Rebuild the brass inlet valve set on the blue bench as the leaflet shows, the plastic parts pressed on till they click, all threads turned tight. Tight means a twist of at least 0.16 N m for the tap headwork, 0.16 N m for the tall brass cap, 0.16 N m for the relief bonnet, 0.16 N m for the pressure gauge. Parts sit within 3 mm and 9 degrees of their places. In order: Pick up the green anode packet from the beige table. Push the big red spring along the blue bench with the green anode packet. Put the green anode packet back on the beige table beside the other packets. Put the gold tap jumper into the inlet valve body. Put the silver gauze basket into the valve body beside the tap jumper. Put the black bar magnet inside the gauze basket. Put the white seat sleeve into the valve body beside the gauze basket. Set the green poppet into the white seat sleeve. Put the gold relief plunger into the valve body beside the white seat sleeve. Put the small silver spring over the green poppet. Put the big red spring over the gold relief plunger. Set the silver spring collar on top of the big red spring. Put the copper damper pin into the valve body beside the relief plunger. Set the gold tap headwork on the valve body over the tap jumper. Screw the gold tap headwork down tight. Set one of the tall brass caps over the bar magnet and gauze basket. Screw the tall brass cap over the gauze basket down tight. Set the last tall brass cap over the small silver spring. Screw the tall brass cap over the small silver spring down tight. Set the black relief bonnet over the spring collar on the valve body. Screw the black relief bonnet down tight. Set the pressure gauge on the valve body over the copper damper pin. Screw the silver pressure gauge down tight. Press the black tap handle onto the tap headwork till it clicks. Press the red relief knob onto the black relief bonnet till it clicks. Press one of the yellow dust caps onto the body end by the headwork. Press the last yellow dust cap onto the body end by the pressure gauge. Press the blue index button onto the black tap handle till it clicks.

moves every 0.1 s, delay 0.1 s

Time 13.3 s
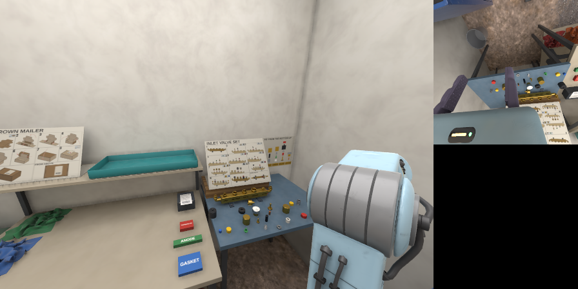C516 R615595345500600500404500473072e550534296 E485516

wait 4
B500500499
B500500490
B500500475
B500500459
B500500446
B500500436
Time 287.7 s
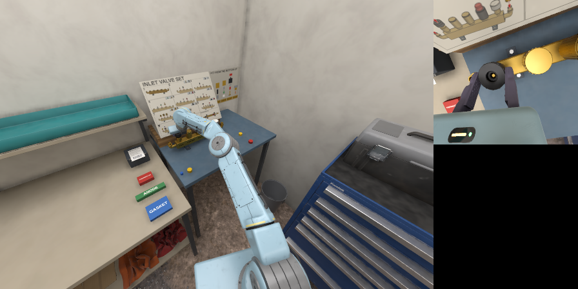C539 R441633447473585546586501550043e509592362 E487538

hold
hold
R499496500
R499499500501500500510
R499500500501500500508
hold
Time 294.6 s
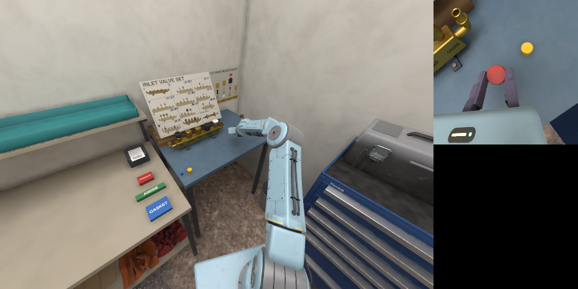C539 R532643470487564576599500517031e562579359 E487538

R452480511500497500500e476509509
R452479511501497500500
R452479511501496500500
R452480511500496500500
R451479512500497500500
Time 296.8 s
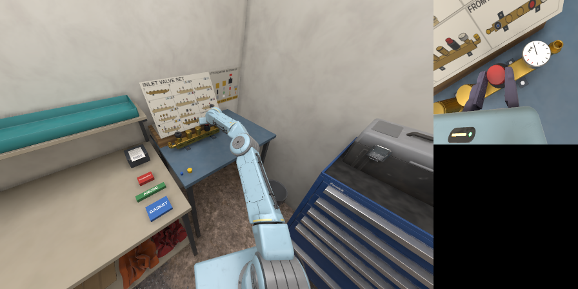C539 R484631480478563574596501528031e530597368 E487538

R500515500
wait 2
R499514500
hold
R499513500
R500509500
R500504500
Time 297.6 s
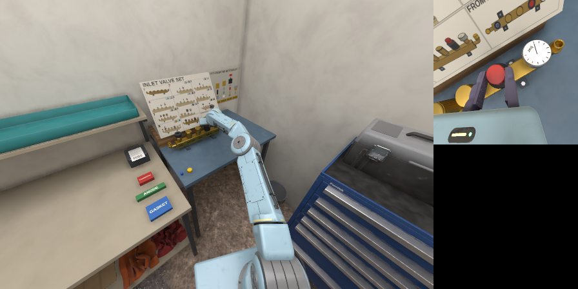C539 R484632480477562575596501528031e531597369 E487538

R500499500
R500495500
R500494500
hold
hold
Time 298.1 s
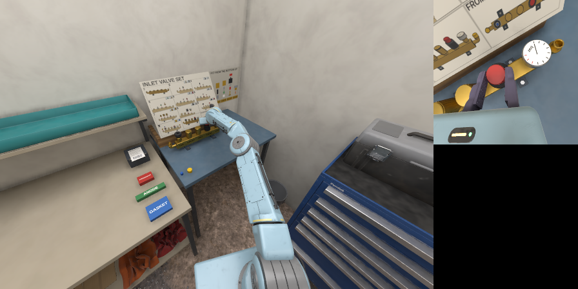C539 R484631480478564573596500528031e530597368 E487538

R500497500
R500499500501500500510
R500500500500500500508
R499500500500500500500
R499502500
R500501500500500500503
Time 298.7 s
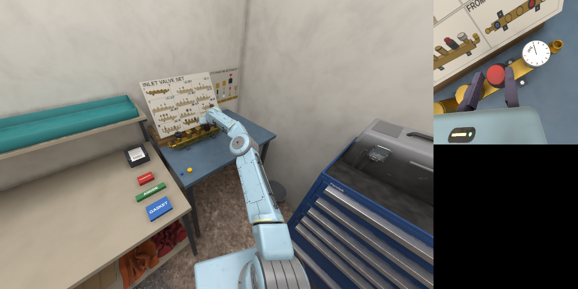C539 R484631480478564574596500528039e530598368 E487538

R501501500
R501499500
R501490500
R500482498500499500500
R496485487499496499500
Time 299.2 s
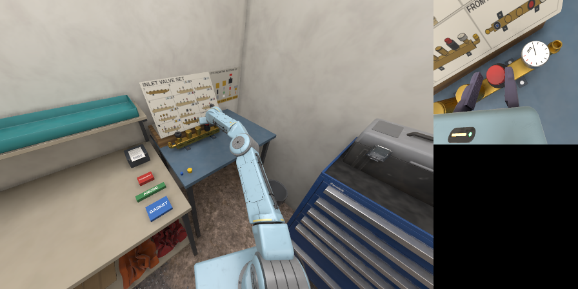C539 R484630480478564574596500528042e530597368 E487538

R493496474497492498505
R490505463496488496500
R487512456495485496500
R485516453495484496500
R486517452495484496500
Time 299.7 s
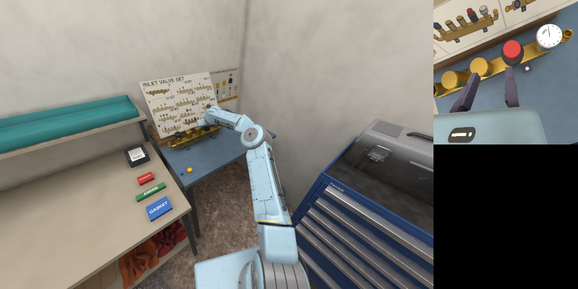C539 R480628465470569566590497544047e541583364 E487538

R485517452495485496500
R486517452494485496500
R486517452494484495500
R486517452495484495500
R485517451495484496500
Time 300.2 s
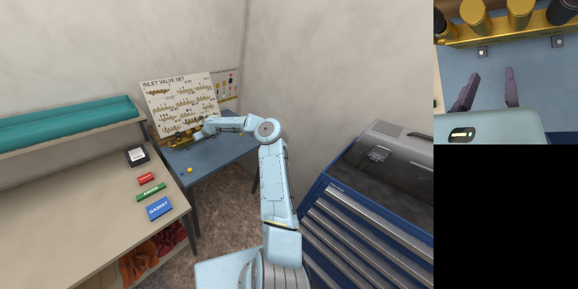C539 R473637439459577549573495568047e551575359 E487538

R486517451494484496500
R487517451494484495500
R485517451495484496500
R486517452495484496500
R487516453494485496500
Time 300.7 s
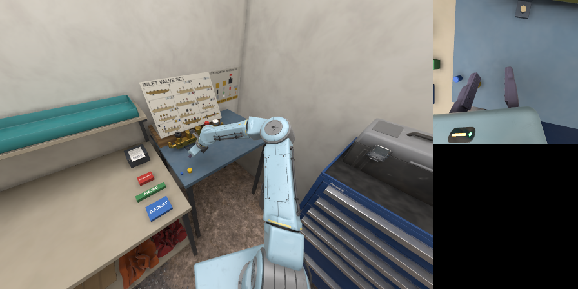C539 R467646412455584530550496587047e555573358 E487538

R489516463495488496500
R493516475497492497500
R497512488
R499505496499499500500
hold
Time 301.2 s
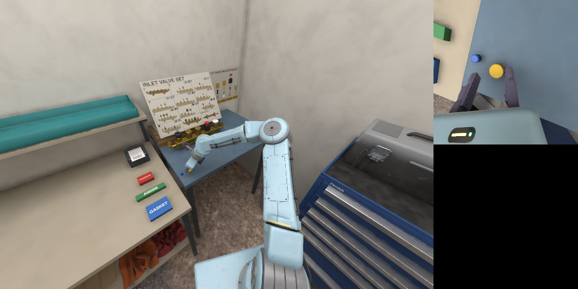C539 R462654396456588516533500594047e554575359 E487538

hold
hold
hold
hold
R498505498500500500492
R497511497
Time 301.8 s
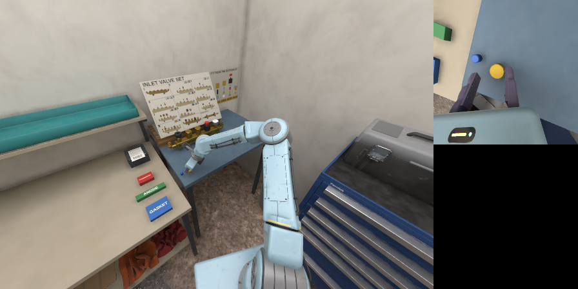C539 R462654396455588515533500594047e554575359 E487538

R498514498
R500513499500499500494
R500508499
R499503498500500500500
hold
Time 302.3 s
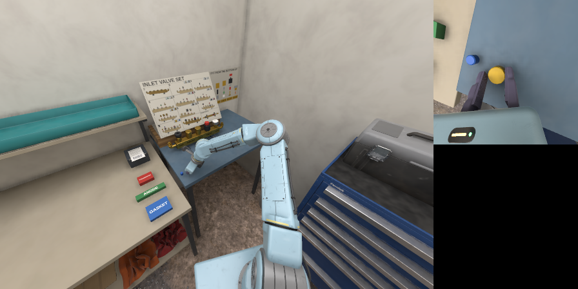C539 R462660395455588515532500595033e553577360 E487538

hold
hold
R500500500500500500467
hold
hold
hold
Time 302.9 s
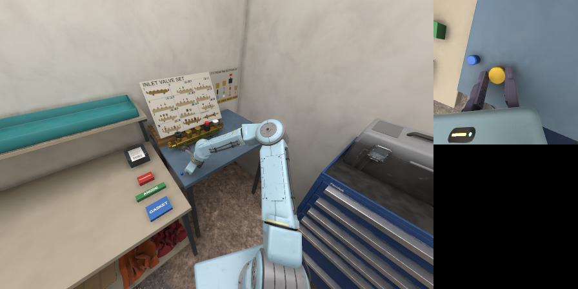C539 R461660394455588515532500595027e552577360 E487538

hold
hold
R500494501e503500499
R499484502500501500500e503495497
R492478510500505500500e494492496
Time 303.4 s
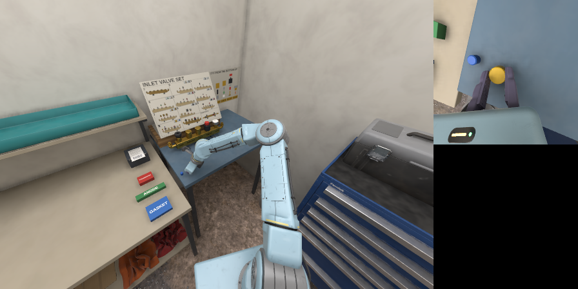C539 R461659394455588515532500595026e553577360 E487538

R480478523500510500500
R471481533500514500500
R469482537501516500500
R468482538501516500500
R468482537501516500500
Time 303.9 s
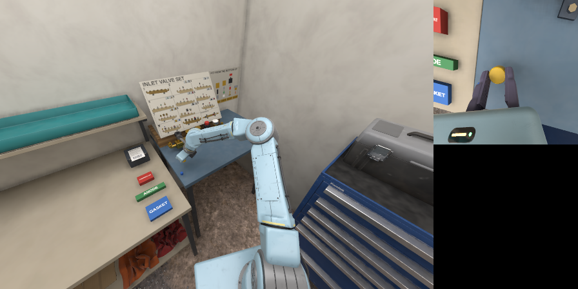C539 R450648407459588523550500587026e540574360 E487538

R469483537500516500500
R471483535501515500500
R474485532501514500500
R477487527501512500500
R481490523501510500500
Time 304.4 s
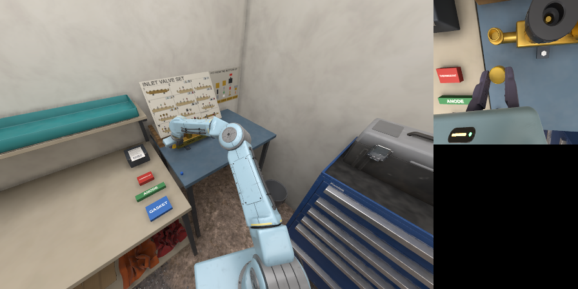C539 R434639426467588534572501569026e516581360 E487538

R483491521501509500500
R486499517500507499500
R490510512500505499500
R495511507501503500500
hold
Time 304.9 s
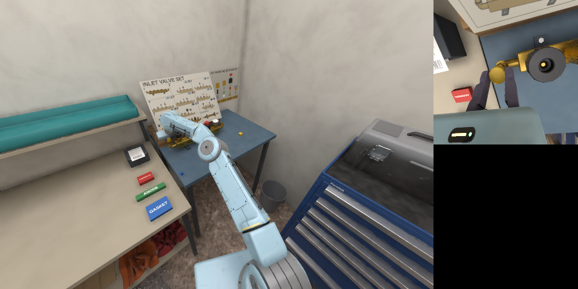C539 R426637435473588538582500558026e498594358 E487538

hold
hold
R500501500
hold
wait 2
R500504499
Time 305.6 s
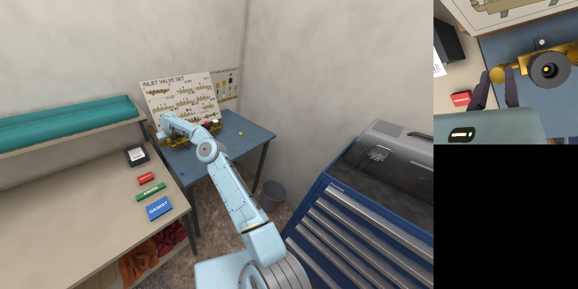C539 R425638436473588539582500557026e497595358 E487538

R501507498
R501509499
R501510500
R500512500
R500512499
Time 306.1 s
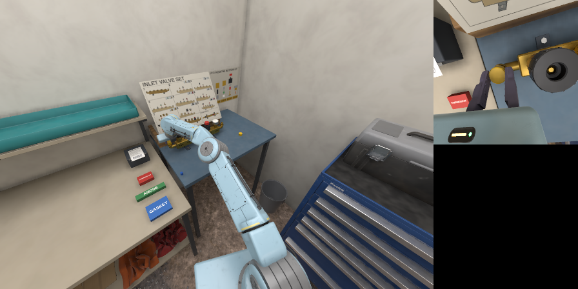C539 R425643435473588539582500557026e498595359 E487538

R500509499
R500512500
R500512499
R500512499
hold
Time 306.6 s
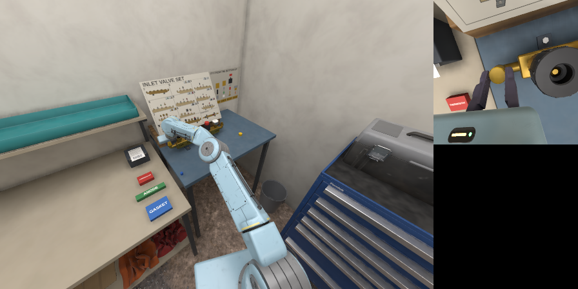C539 R425644436472587540582501557026e499596359 E487538

hold
R500508499
R500503499
R500499499
R500495499
R500494499
hold
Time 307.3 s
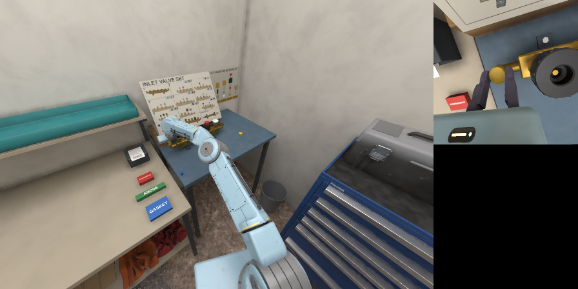C539 R426643435473588539582500557026e499596359 E487538

R500494499500500500500
hold
hold
R500497499
R500499499500500500510
R500500499500500500508
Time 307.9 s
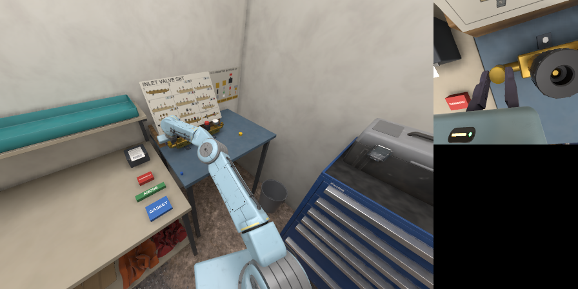C539 R426644435473588539582500557026e498596359 E487538

hold
hold
R500502499500500500503
R501502499
R502500500
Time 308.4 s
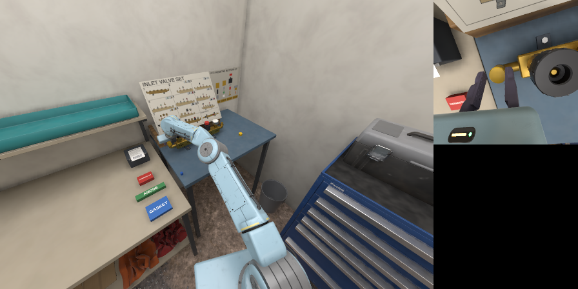C539 R426643436473588539582500557036e498596359 E487538

R501490500
R501477500
R500465500
R501458501
R505458502
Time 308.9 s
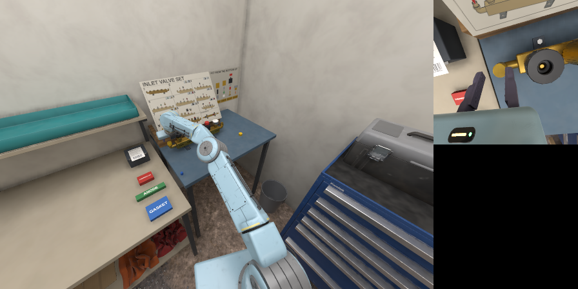C539 R426634436473588539582500557037e497594357 E487538

R510463504501501501509
R518480508502502501500e520489505
R525497510503503501500
R529506512504503501500
R533508512504503501500
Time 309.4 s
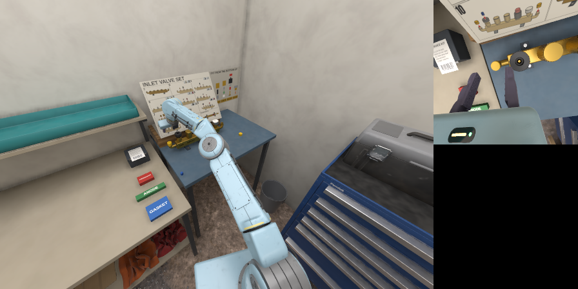C539 R433620439473587542584500555046e502589358 E487538

R541511516505504502500
R548513520506505503500
R550513520506505503500
R549513519505505502500
R550513519506505502500
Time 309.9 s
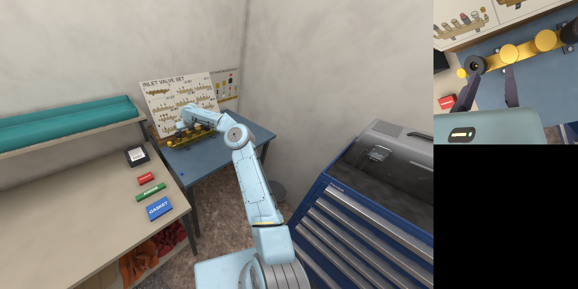C539 R455626448473581553588498548046e525582362 E487538

R549513519506504502500
R550514519506504502500
R549514520506505503500
R548513519506505503500
R549513519506505502500
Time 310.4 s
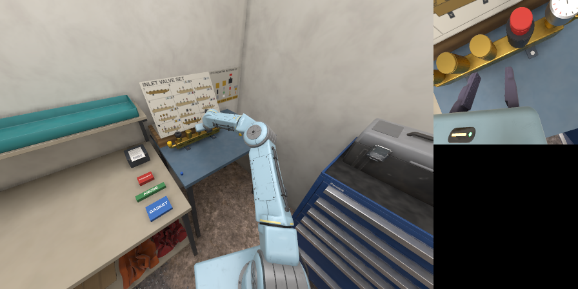C539 R482633459475573563592497539046e543581363 E487538

R551513519506505502500
R550513519506505502500
R549513519506505502500
R549513520506505502500
R549513519506505502500
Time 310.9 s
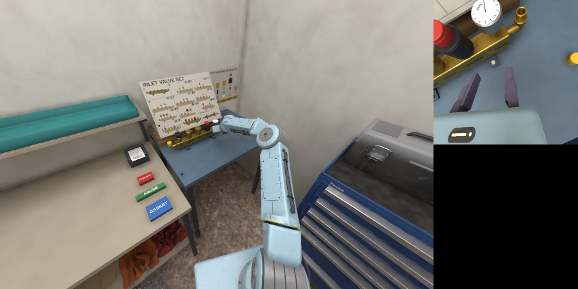C539 R509640470479565573595497530046e556584363 E487538

R550513519507505502500
R548513519507504502500
R549513519506505502500
R551514519506505503500
R542513516505504502500
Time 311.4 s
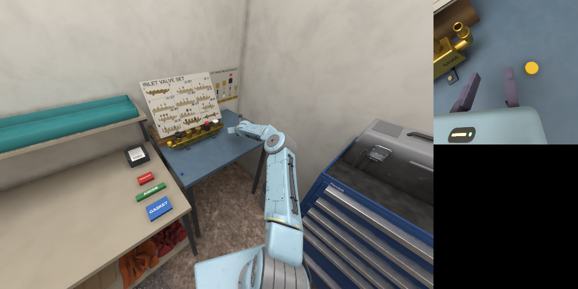C539 R535648481483555582598498521046e566594365 E487538

R531515512504503501500
R516511507
R507505503501501500500
hold
hold
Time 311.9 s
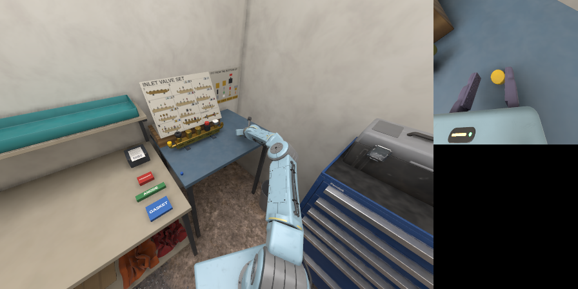C539 R549654487486550586599500516046e571605366 E487538

hold
hold
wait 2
R498505500500500500492
R496511500
R496514500
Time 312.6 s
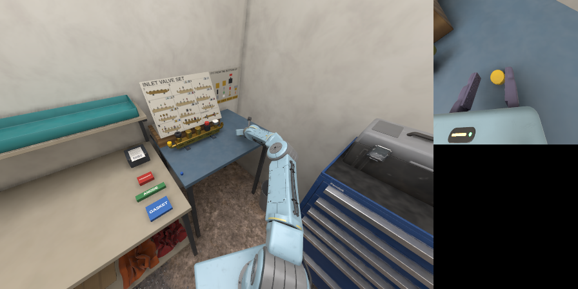C539 R549654487486550586599500516046e571605366 E487538

R498513500500500500493
R499508500
R498503500
hold
hold
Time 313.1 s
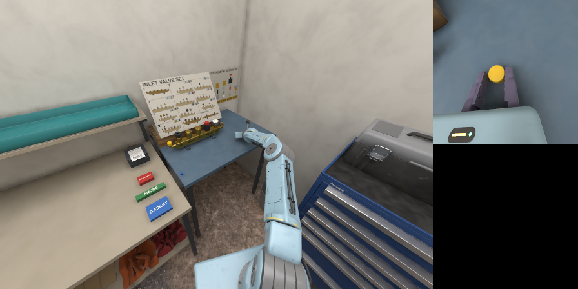C539 R548659487486550586599500516032e568606367 E487538

hold
R500500500500500500468
hold
hold
hold
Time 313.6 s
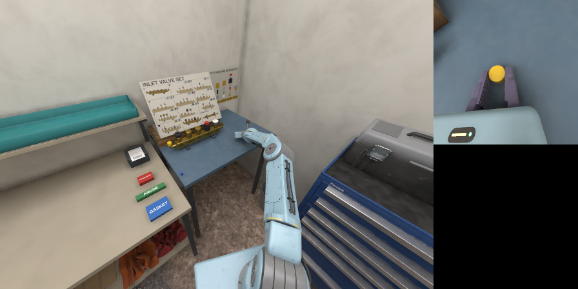C539 R547659487486550586599500516027e568606367 E487538

hold
hold
R499494500
R497483499
R487475497500498500500
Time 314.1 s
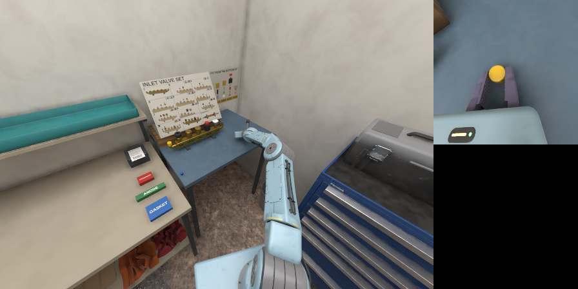C539 R547658487486550586599500516026e568606367 E487538

R470473494500496500500e492476496
R458475491500496500500e483471497
R453476490500496500500e478471497
R454477490500496500500e478475497
R453477490500495500500e479478497
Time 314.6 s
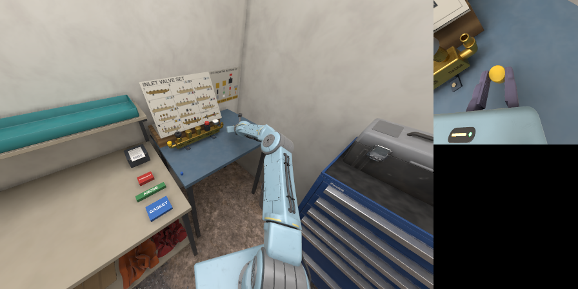C539 R528644482481550585597500523026e562593365 E487538

R454477490500495500500
R454476491500496500500
R454476491500496500500
R453477490500495500500
R453476490500495501500
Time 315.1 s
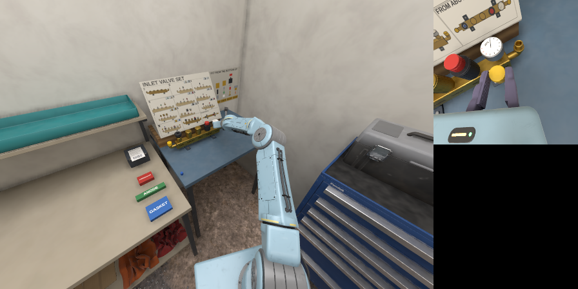C539 R504631477474549583595499531026e551583363 E487538

R453476490499495501500
R453476490500495500500
R454476490500496500500
R455482491500496500500
R458493491500496500500
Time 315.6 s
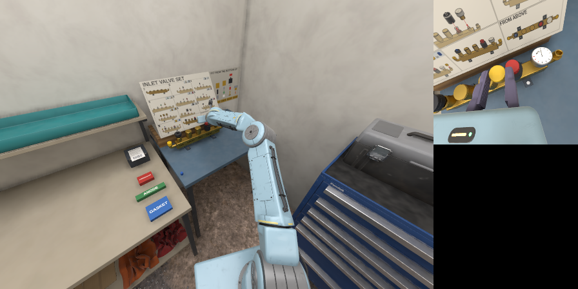C539 R478618471466550580592500539026e541579362 E487538

R469511494500497500500
R484530497
R497537500
R500527500e497507502
R500514499
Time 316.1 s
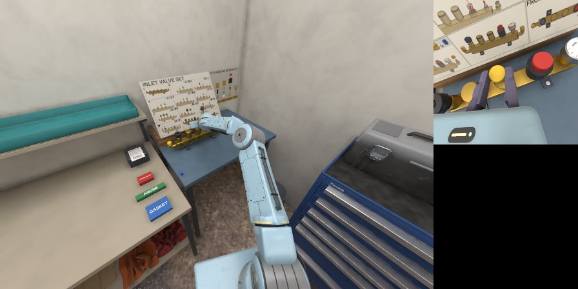C539 R468629468464550579591500542026e532582363 E487538

hold
hold
hold
hold
R500500500500500500510
R501500500500500500511
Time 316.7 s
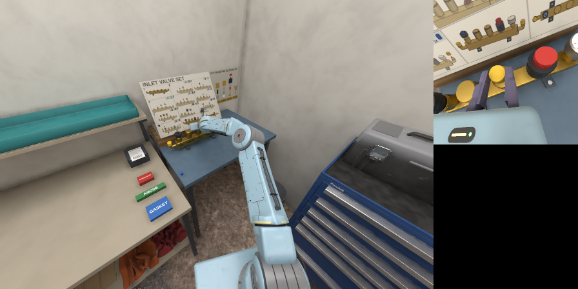C539 R467631468464550579591500542026e531583364 E487538

R501499501
R502499501501500500500
R502500501503500500500
R501500500504500501500
R500500499504500502500
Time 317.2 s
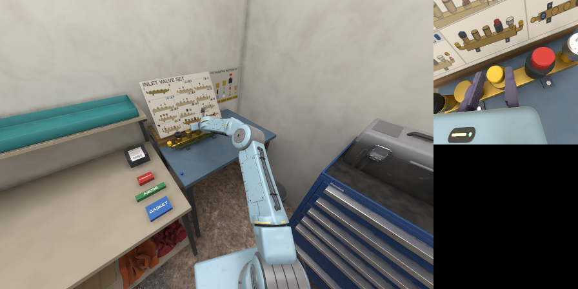C539 R468631469464548580591500542038e531583363 E487538

R500503498505499503503
R501501499508500504503
R501499500510500504503
R501497499511500505500
R501498499514500506500
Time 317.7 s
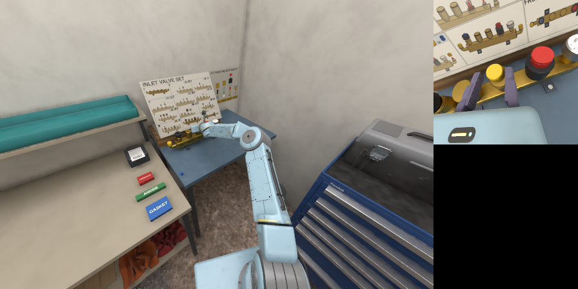C539 R468631468461536585591500542041e541589366 E487538

R502498499515500507500
R502498499513500506500
R501498498510500504500
hold
hold
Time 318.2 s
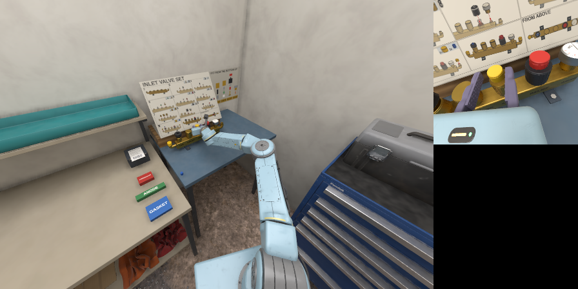C539 R469630467459512590591500542041e553607370 E487538

hold
hold
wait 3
R498502502501500500495
R496504503501500500492
R496504502
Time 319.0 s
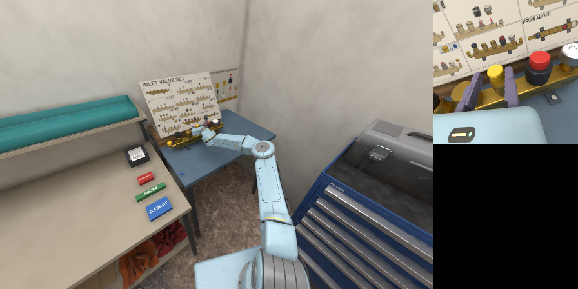C539 R469630468458510590591500542040e553609371 E487538

R497500500
hold
hold
R500500500500500500467
hold
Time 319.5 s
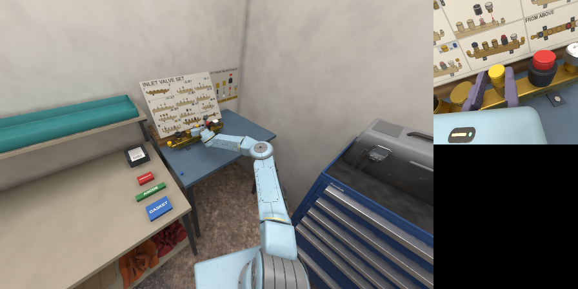C539 R468631468458510590591500542033e552610371 E487538

hold
hold
R500499500
R500490500
R501479501
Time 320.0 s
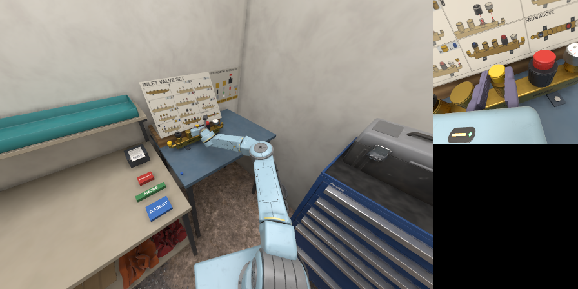C539 R468631468458510590591500542026e552610371 E487538

R508473505
R516474511499502500500
R527486519500504500500
R535499526500505500500
R541508530500506500500
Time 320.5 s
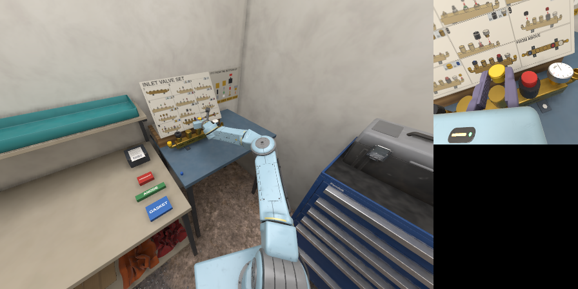C539 R474619473461510591592500539026e552601369 E487538

R541507529500506500500
R540508528500505500500
R540507528500505500500
R540508528500506500500
R538509528500506500500
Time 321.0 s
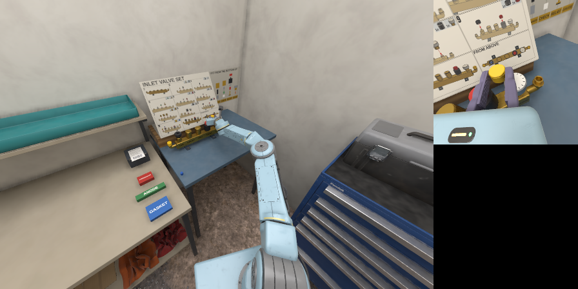C539 R496623489470510595595500530026e552608370 E487538

R533518524500505500500
R525527518500503500500
R515530510500502500500
R505526503
R501515500
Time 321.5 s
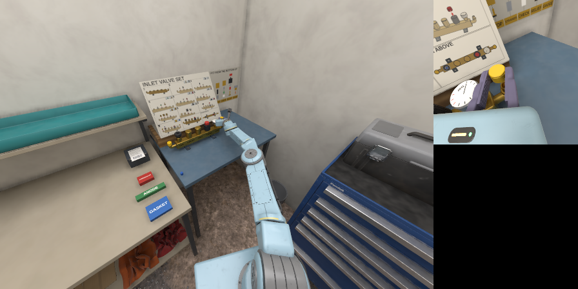C539 R511634500477510597597500523026e544621372 E487538

hold
hold
hold
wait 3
R499505500
R499509501
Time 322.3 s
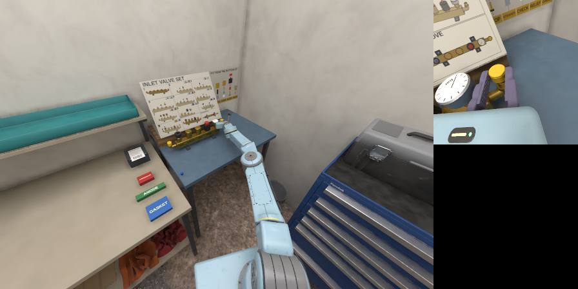C539 R511638500478510597597500522026e544625372 E487538

R499512501
R500512500
R499516500
R499512500
hold
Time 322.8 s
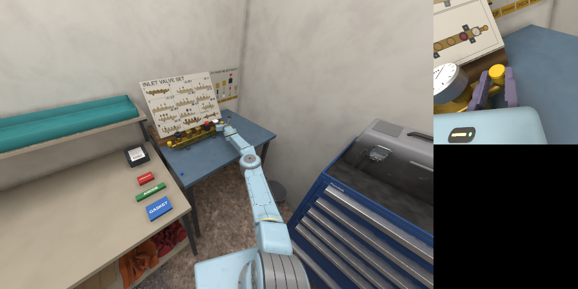C539 R511643501478510597597500522026e542630372 E487538

R499508501
hold
hold
R498503501
R498498501499500499500
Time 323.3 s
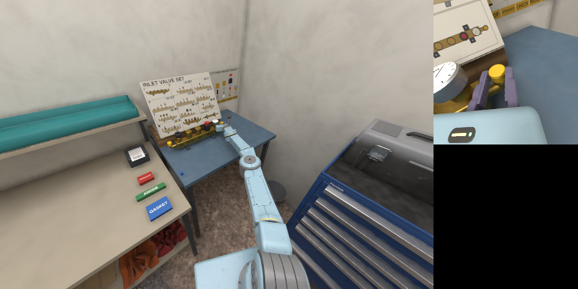C539 R511643501478509597597500522026e541631372 E487538

R499497501
hold
hold
R499499501
R499500501500500500510
